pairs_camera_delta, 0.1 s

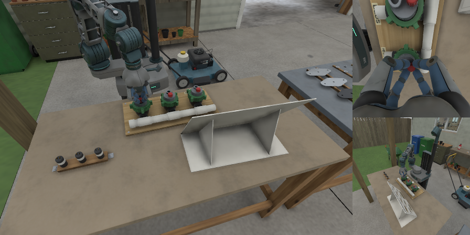R -163 -89 809, 1 68 73, -49 64 -59, 17, tips 0 -17 157, 18 0 157, 0 19 157, -18 0 157. Base. Camera 647, -1 -70 -72

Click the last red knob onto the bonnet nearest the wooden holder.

position x=+0 y=-4 z=-4 rotation rx=+0.0 ry=+0.1 rz=-0.2 grip=+10 thumb thumb_x=+0 thumb_y=-8 thumb_z=+0 index index_x=+7 index_y=+0 index_z=+0 middle middle_x=+0 middle_y=+7 middle_z=+0 ring ring_x=-7 ring_y=+0 ring_z=+0 | base forward=+0 left=+0 turn_left=+0.0
